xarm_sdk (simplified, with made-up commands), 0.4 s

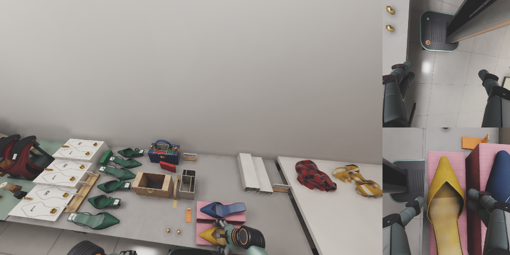R 232 -138 77, 14 37 -92, 99 -3 14, 78, tips 0 -48 146, 12 47 146, -12 47 147. L 90 242 206, -21 -20 -96, -98 0 21, 120, tips 0 69 146, 12 -68 146, -12 -68 147. Base. Head 0 43. Camera 133 1 925, 73 0 -68, 0 -100 0
right.set_servo_cartesian([231.8, -137.8, 76.9, 171.0, -21.6, 91.8])
right.set_gripper_position(528)
right.move_thumb(0.0, -48.5, 145.5)
right.move_index(11.5, 46.6, 146.3)
right.move_middle(-11.5, 47.1, 146.8)
left.set_servo_cartesian([90.0, 241.9, 206.0, 167.5, -11.1, -87.5])
left.set_gripper_position(808)
left.move_thumb(0.0, 69.3, 145.8)
left.move_index(11.5, -67.7, 146.4)
left.move_middle(-11.5, -67.5, 147.0)
base.move(0.0, 0.0, 0.0)
head.move(0.1, 43.1)

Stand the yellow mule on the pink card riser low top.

right.set_servo_cartesian([216.1, -176.6, 150.2, 171.0, -22.0, 91.8])
right.move_thumb(0.0, -48.2, 145.5)
right.move_index(11.5, 47.0, 146.3)
right.move_middle(-11.5, 47.4, 146.8)
left.set_servo_cartesian([89.9, 241.6, 206.2, 167.5, -11.0, -87.5])
left.set_gripper_position(807)
left.move_thumb(0.0, 69.2, 145.9)
left.move_index(11.5, -68.1, 146.8)
left.move_middle(-11.5, -67.6, 146.8)
base.move(0.1, -0.1, 0.0)
head.move(0.0, 43.2)
